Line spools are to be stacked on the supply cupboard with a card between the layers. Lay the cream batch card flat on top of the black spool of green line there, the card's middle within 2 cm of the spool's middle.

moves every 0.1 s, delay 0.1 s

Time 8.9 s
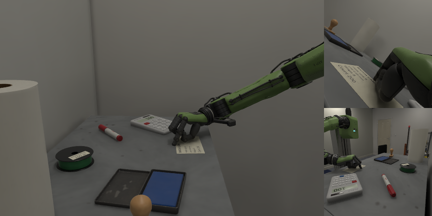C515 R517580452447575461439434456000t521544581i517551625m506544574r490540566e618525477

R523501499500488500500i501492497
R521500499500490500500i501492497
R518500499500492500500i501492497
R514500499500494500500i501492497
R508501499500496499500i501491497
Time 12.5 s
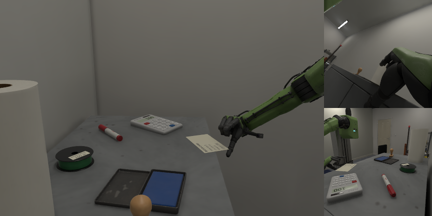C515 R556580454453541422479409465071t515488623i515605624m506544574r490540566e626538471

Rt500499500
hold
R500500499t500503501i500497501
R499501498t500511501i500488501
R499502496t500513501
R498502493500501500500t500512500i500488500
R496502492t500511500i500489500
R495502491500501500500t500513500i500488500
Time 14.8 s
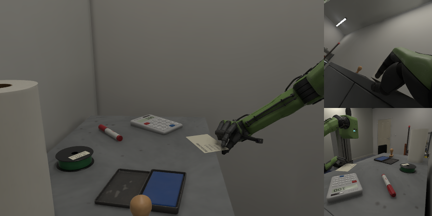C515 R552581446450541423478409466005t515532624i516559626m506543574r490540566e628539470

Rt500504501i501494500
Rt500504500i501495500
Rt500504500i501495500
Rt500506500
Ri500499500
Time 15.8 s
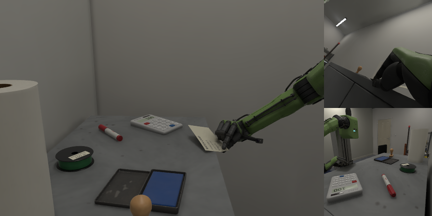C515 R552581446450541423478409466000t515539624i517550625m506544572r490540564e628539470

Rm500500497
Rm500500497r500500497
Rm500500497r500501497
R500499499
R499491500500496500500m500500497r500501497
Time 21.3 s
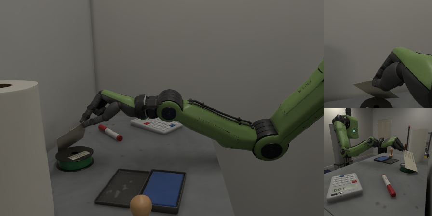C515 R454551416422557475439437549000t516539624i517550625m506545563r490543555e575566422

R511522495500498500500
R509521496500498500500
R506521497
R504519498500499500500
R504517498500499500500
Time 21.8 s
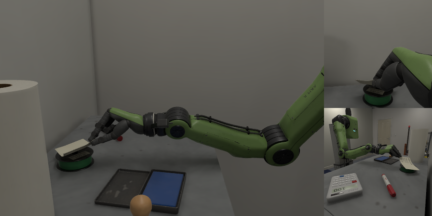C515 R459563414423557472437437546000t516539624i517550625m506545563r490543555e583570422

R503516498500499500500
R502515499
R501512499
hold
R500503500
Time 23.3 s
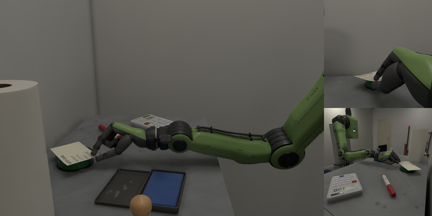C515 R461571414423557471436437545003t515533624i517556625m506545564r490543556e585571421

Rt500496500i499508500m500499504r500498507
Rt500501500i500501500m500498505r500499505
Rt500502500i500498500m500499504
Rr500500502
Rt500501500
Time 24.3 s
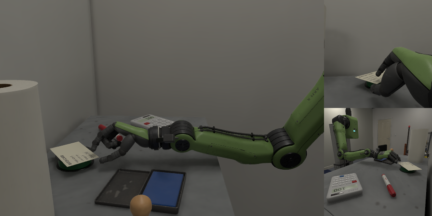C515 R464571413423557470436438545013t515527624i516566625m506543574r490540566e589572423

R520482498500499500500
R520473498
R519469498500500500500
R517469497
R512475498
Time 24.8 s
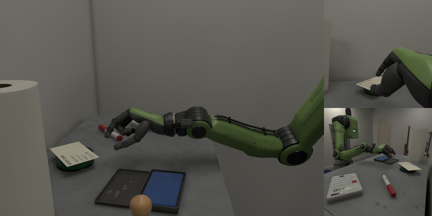C515 R473560413424557470436438545013t515527624i516566625m506543574r490540566e595572428

R505488499500500500500
hold
hold
R500500499
hold
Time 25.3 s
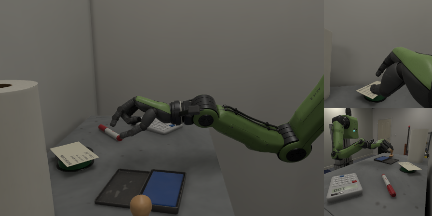C515 R476553412423557470436438545013t515527624i516566625m506543574r490540566e595571431

hold
R500500500
hold
hold
hold
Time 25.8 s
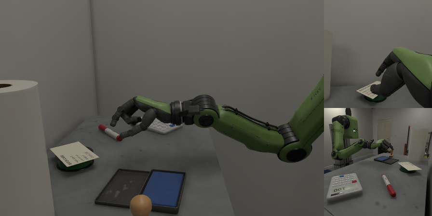C515 R477553412423557470436437545013t515527624i516566625m506543574r490540566e595571431

hold
hold
hold
hold
hold
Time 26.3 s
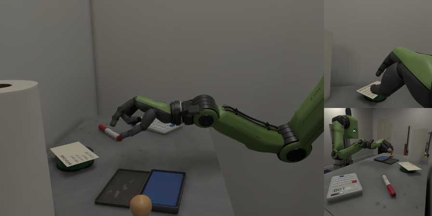C515 R476553412423557470436437545013t515527624i516566625m506543574r490540566e595571431

done
